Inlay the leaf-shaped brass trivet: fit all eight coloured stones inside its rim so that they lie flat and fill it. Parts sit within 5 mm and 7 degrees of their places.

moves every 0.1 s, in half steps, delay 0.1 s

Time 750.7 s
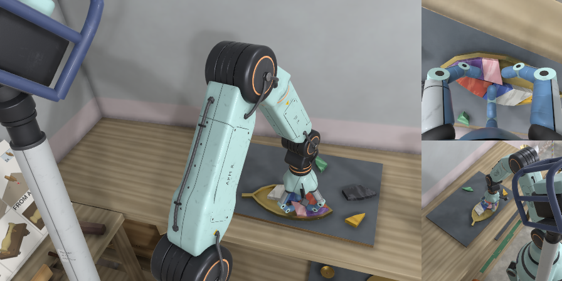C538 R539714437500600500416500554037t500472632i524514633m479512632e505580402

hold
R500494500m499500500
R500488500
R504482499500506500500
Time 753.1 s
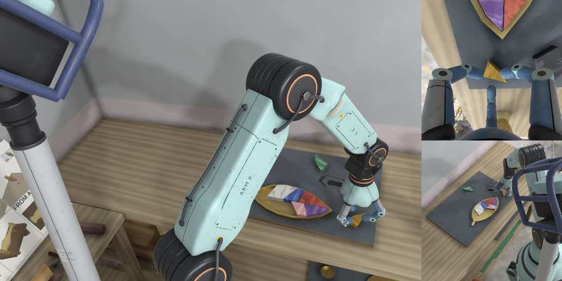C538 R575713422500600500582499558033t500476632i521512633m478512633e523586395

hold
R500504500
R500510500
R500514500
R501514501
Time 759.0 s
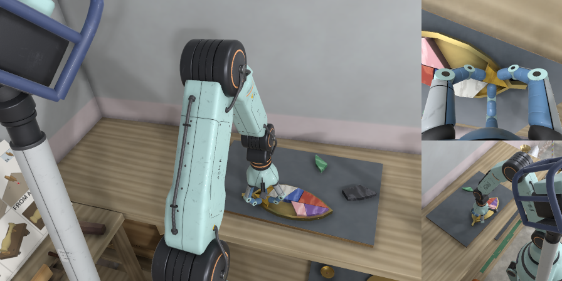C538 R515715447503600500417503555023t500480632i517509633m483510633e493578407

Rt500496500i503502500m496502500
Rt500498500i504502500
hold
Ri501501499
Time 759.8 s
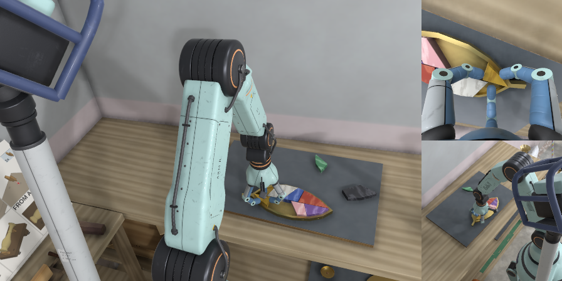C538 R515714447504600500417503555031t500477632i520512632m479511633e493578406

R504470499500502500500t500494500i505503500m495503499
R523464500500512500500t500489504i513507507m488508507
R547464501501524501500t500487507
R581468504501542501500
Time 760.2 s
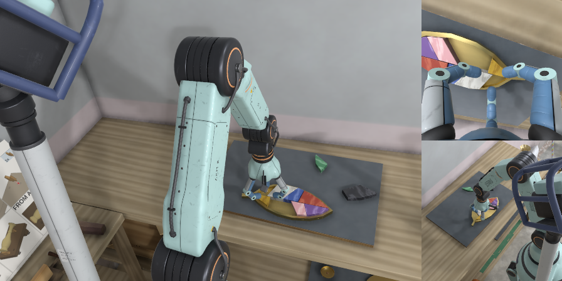C538 R518707447504600500420503560046t500469635i527516636m473516636e492575402

R612472504501558501500
R634482504501568501500t500496502
R643494504501572501500t500499500m499500500
R644506505501574501500
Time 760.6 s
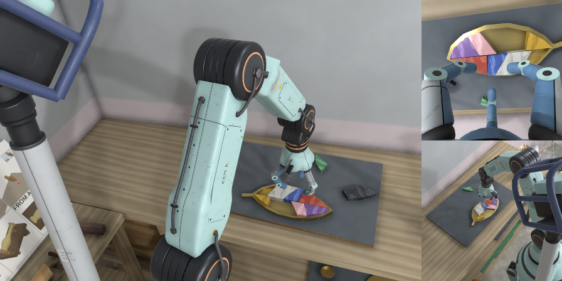C538 R543702448502600501454500589060t500462640i533519639m468519639e501577401

R647514505501576499500
R640520504501572499500
R629526504501566499500
R599526503500550500500
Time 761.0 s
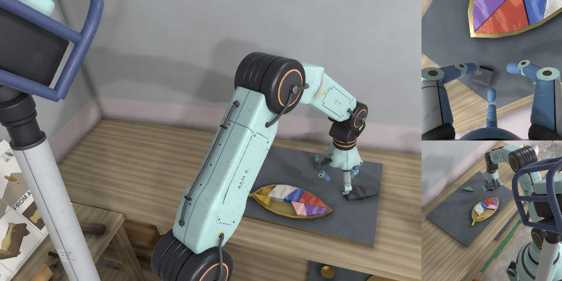C538 R574705448501600500508500600060t500462639i533519639m467519639e518588404

R568524503500534500500
R534518503501518499500
R510514501
R500506500500502497500
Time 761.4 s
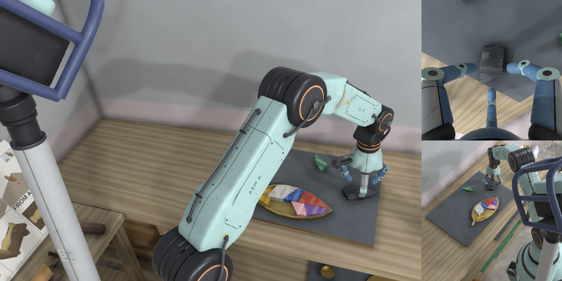C538 R587710448500600500530500595060t500462639i533519639m467519639e528598406

R500502500
hold
hold
R500508500
R497516500
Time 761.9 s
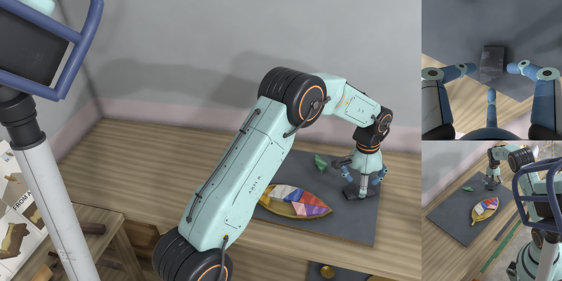C538 R587710448501600500530499595060t500462639i533519639m467519639e528599406

R497522500
R500522500
R500518500
R500512500t500502498i495498494m505497494
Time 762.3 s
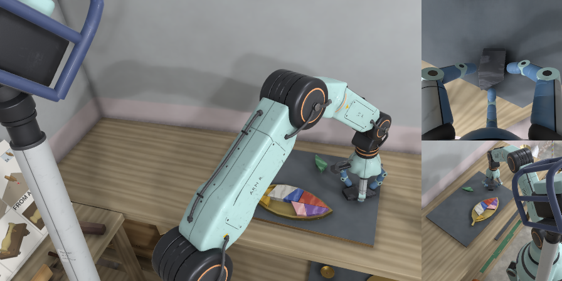C538 R587715448501600500530500595060t500462639i533519639m467519639e529601407

Rt500505494
Ri496498494m504497494
Rt500503496i496497497m504498497
Ri496497499m499500500
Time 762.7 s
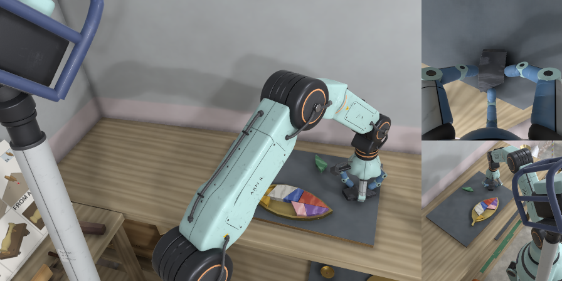C538 R587716448501600500530499595049t500467634i528516633m472516633e530601407

Rt500501499i496497500
Rt500502499i501500500
Rt500501502i498498498m504498498
Rt500504501i495496497m507496496
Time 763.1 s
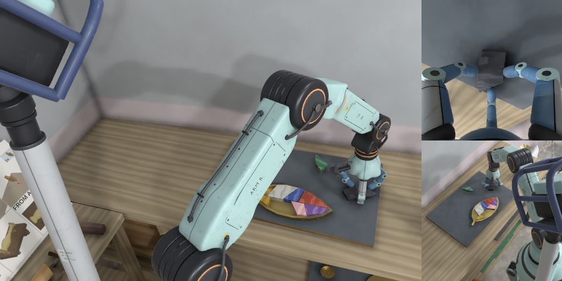C538 R587716448501600500530499595049t500466633i526516633m471516634e530601407

Rt500505500i491494495m510495495
Rt500506499i492495496m508495496
R500496500m507495497
R500488500t500507498
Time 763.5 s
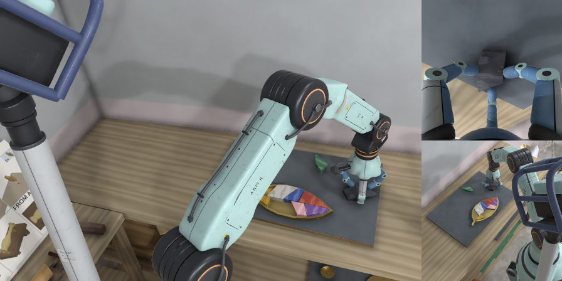C538 R587716448501600500530500595046t500466636i525516632m474516632e530601407

R500476500i495495498m505495498
R499468499
R490462499500502500500
R476460496500506500500
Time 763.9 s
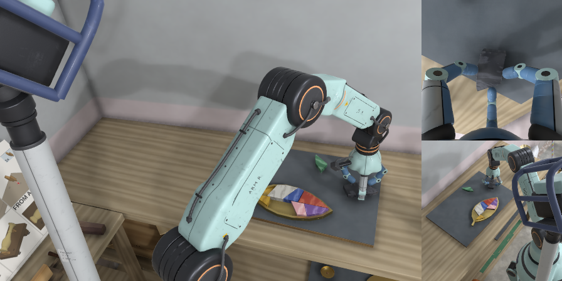C538 R586710448501600500530499595046t500465636i524515632m475515632e528599406

R449460492500516500500t500509496i496494498m504495498
R419466485501524501500
R397476482501530501500
R383488479499536501500
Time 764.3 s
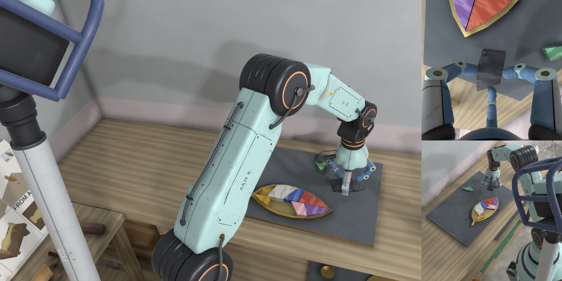C538 R573703446501600501543498590046t500465636i524515633m475515633e520589403

R377500476499538501500t500508496i497494497m503495498
R376512478499536501500
R378520478500536503500
R390524480500532503500i498493498
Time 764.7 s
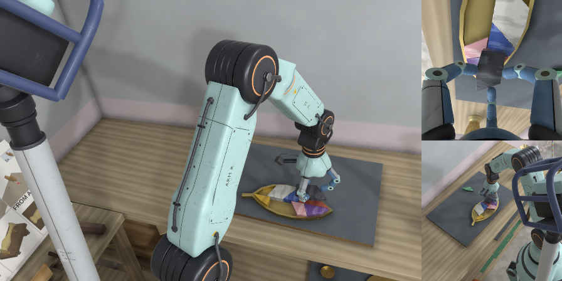C538 R546704441501600500566499575046t500465636i524515632m475514633e506578399

R412524483499526501500
R439522487499518501500
R469518494501510501500
R490512499
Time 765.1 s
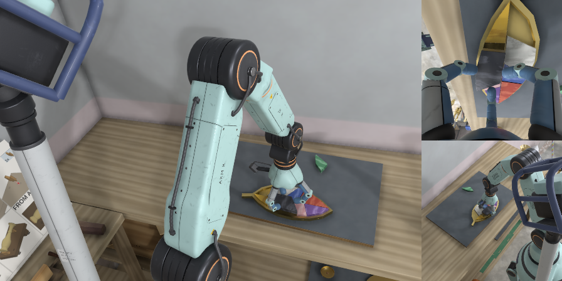C538 R529709439501600500578499562046t500464636i524514632m475514633e498575399

hold
hold
R500500500
hold
R501500501499498501500
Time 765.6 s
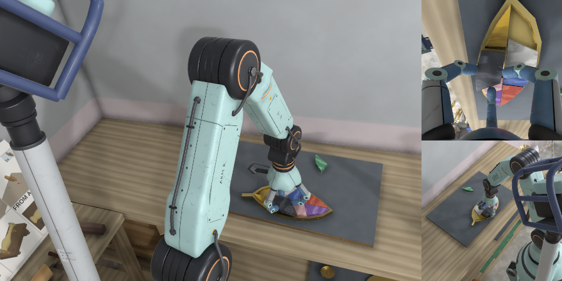C538 R529710439501600501579499562046t500464636i524514632m475514633e498576400

R501500504494494503500
R504502507493490504500
R503502508493490504500
R501500504494494503500
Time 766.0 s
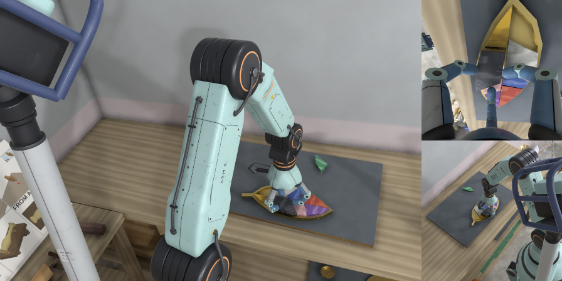C538 R529711439499600498576502565046t500464636i524514632m475514633e499577401

R500504503
R500508500
R501508501
R501506504
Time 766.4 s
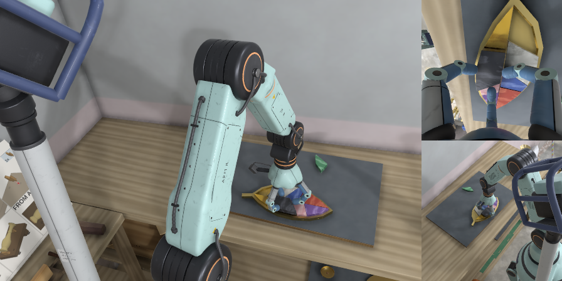C538 R529712440498600495574505567046t500464636i524514632m475514633e500578403

R501508504
R501510501
hold
R500502500
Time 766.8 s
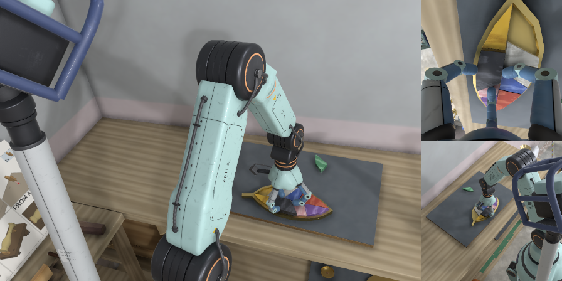C538 R529714440498600495574505567046t500464636i524514632m475514633e501580404

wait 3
Rt500507497i498496499m502497499
Rt500502500i500498500m501499500
Rt500498501i501501500m499501500
Rt500496504i503502500m497502501
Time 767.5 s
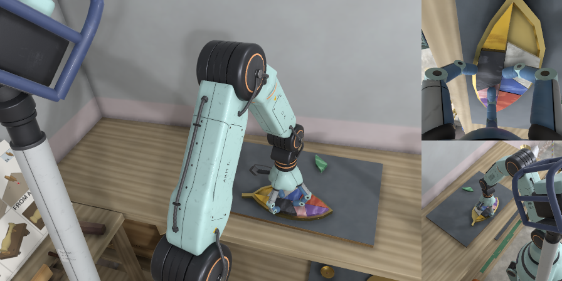C538 R529714440498600495574505567046t500464637i524514633m475514633e501580405

Rt500493506i505503502m495503503
Rt500498502i507504506m493504506
Rt500499501i506503506
Ri506503506m495503505
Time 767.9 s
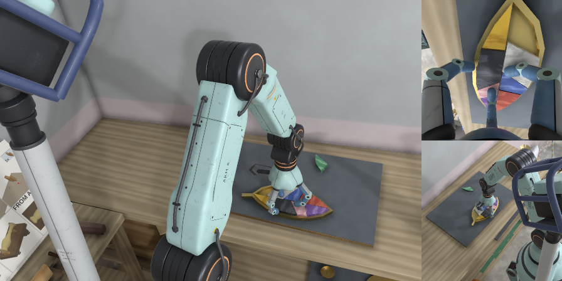C538 R529713441498600495574505567055t500460641i528516635m471517636e501580404

Rt500502498i507503505m495503504
Rt500503498i508504505m495503504
Rt500503498i509504505m494503504
Ri510505505
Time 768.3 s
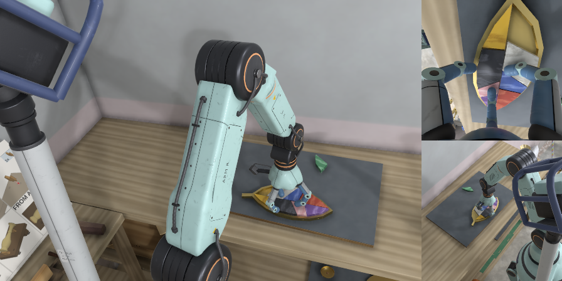C538 R529713440498600496574504567053t500462639i528517637m470517638e501579404

R500508500t500499500i511505505m493504503
R500506500t500499500i511505504m492504503
R500502500i512505504
R500498500i512506504m493504502
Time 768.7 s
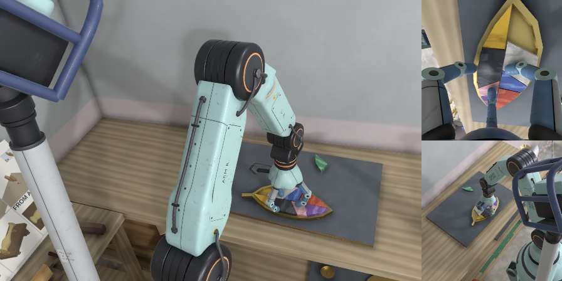C538 R529712440498600496574504567057t500462639i530518639m468519640e500579404

R501492501499502501500
R504484507499504501500i508504502m500500499
R513474516500508500500t500503498i495497494m507496493
R530470535500520497500t500506494i486492491m512493492
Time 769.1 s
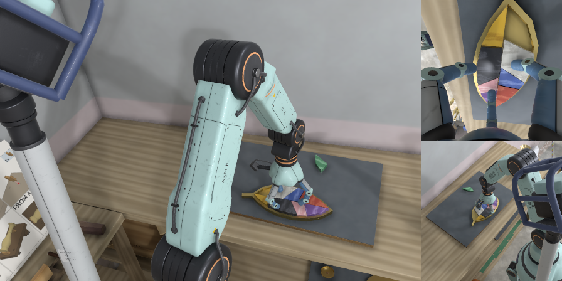C538 R530709442498600496576505565068t500462639i541523642m463521641e500578403

R545470554500532497500t500504495i486492491m507496494
R562478573501542499500t500502497i493497495m505497496
R574486588503550497500t500499500i496498498m503498498
R577502590501552496500t500503500i500500499m501500499
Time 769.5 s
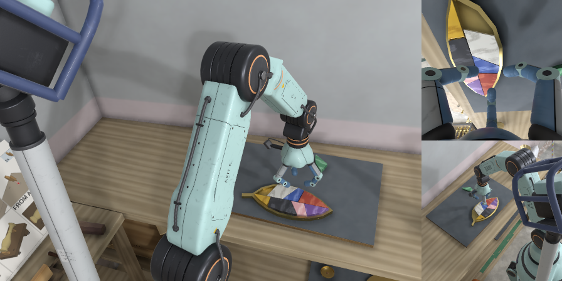C538 R542704454498600497590503543047t500467634i527515633m473516633e503581405

R575516589504552496500t500500503i496498498m504498498
R572524586504550496500t500499501i499500500m501499500
R568528582503548497500t500499500i499499500m501499500
R554530565503538497500t500503496i497498499m503498499
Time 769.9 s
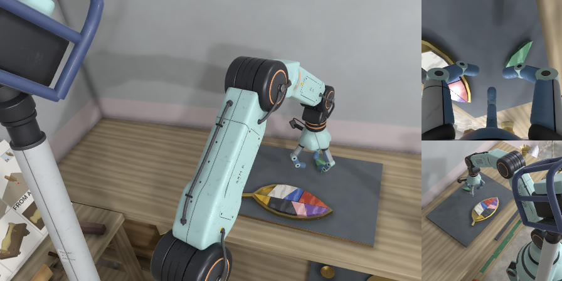C538 R558707473499600498600501506044t500467636i525514632m475514632e513595416

R537528545504526499500t500501498i499500500m501500500
R518520524504514499500t500503498i496498499m504498499
R507514507t500499500i500500501m500500501
Rt500502499i498499499m502499499
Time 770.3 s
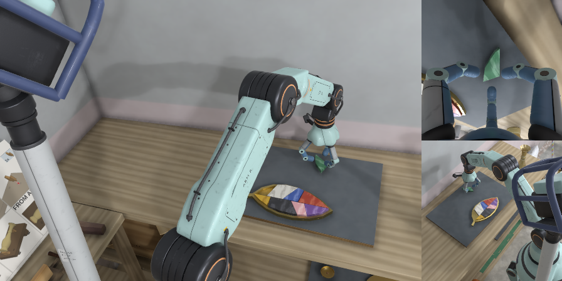C538 R565712481499600499599500488039t500469633i522513632m478513632e519607422

Rt500499500i502501501m498501501
Rt500502500i503501501m497501501
hold
R499502501
R499506501
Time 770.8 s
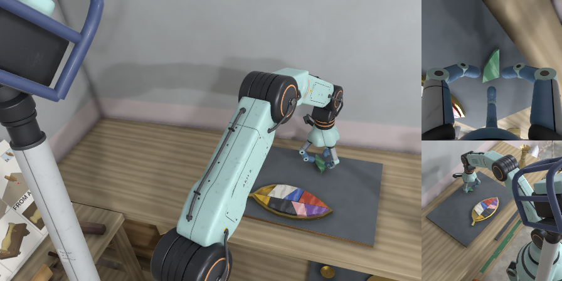C538 R565712481500600500599500489041t500471633i524514633m476514633e519607422

R500510500500500497500
R500514500
R500516500
R501514501
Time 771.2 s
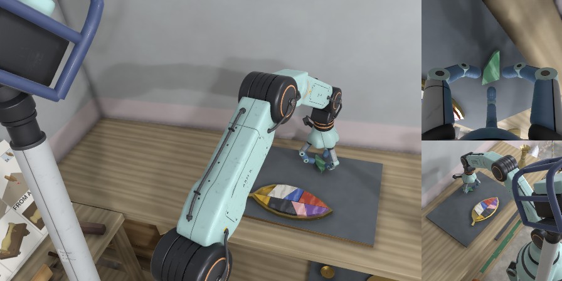C538 R565714482501600500599499489041t500471633i525514633m475514633e519608422

R501508501t500506500i495498500m505498500
R500504500
Ri495498500m505498500
Rt500503500i495497500m505497500
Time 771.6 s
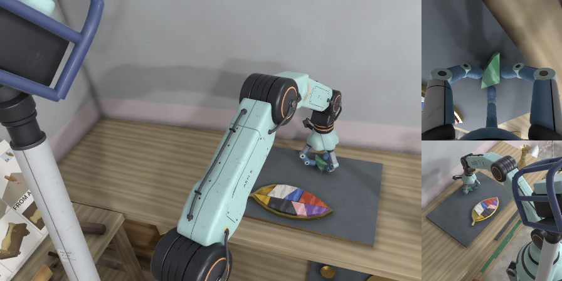C538 R565716482501600500599499489034t500475633i522513633m478513633e519609423

Rt500498500i496497500m500499500
Rt500499499i498499499m502499499
Rt500501498i496498497m505497497
Rt500504498i496498496m506497496
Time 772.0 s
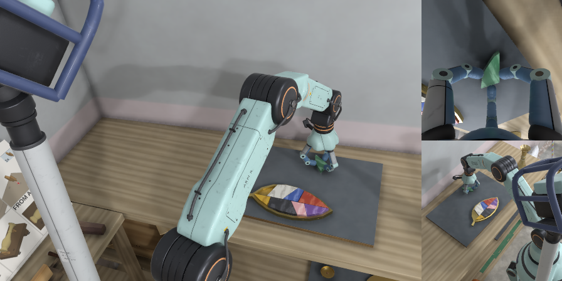C538 R565716482501600500599499489031t500475633i519511633m479512633e519609423

Rm505497497
R500494500t500505499i496496498m505496497
R500486500
R500476500
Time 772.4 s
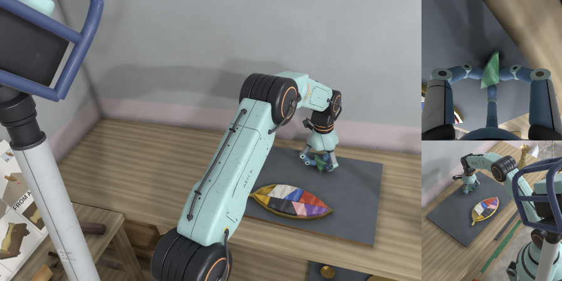C538 R565716482501600500599499489030t500475633i518511632m481512633e519609423

R497468500t500505497
R487462493500508500500
R470460485500522500500
R438464466500544500500
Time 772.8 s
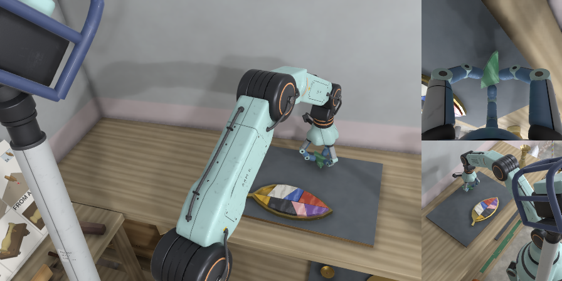C538 R564710481501600500599499486030t500475633i518511633m481512633e517605421

R405470448501566501500
R385484437500580503500i496495497m505494497
R375500432499588501500t500506496
R374514431499590501500t500507496i495494496m506493496
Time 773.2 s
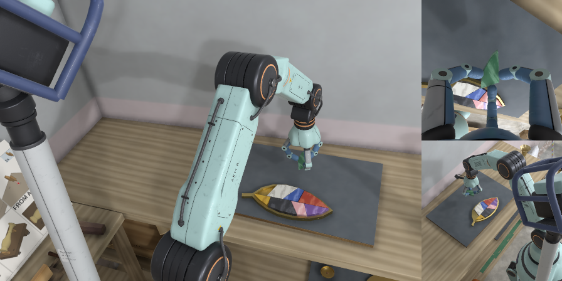C538 R546704471501600501583500445030t500475633i518511633m481512633e506589414

R380520434499586501500m506494496
R401524444500572503500
R429522461500552503500t500507496
R463518480499528501500
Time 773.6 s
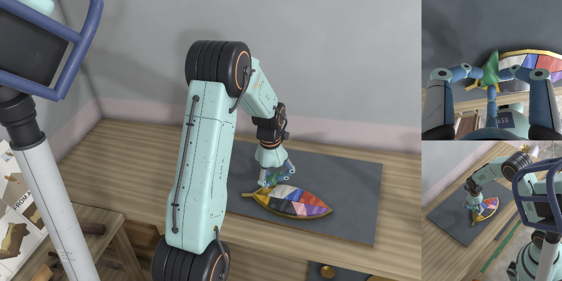C538 R520708458501600501536500407030t500475633i518511633m481511633e494579407

R487512493499510501500
R497506500499502501500t500506497i497495497m504495497
R500502500t500505497i498496498m503495498
hold
